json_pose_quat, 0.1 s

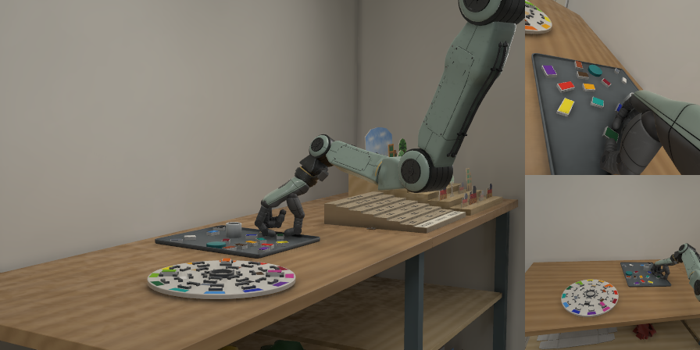R 666 -71 6, 0 0 -100, 83 55 0, 11, tips 22 34 129, 24 76 130, 8 52 89, -13 48 80. Base. Camera -444 1566 364, 58 -81 -10, -82 -58 0
{"arm": {"position": [0.666, -0.071, 0.006], "rotation": [0.001, -0.472, -0.881, 0.000], "gripper": 0.011, "thumb": [0.022, 0.034, 0.129], "index": [0.024, 0.076, 0.130], "middle": [0.008, 0.052, 0.089], "ring": [-0.013, 0.048, 0.080]}, "base": [0.000, 0.000, 0.000]}

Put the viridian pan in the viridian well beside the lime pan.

{"arm": {"position": [0.666, -0.071, 0.002], "rotation": [0.000, -0.472, -0.881, 0.000], "gripper": 0.010, "thumb": [0.022, 0.036, 0.129], "index": [0.024, 0.075, 0.131], "middle": [0.008, 0.052, 0.090], "ring": [-0.013, 0.049, 0.080]}}
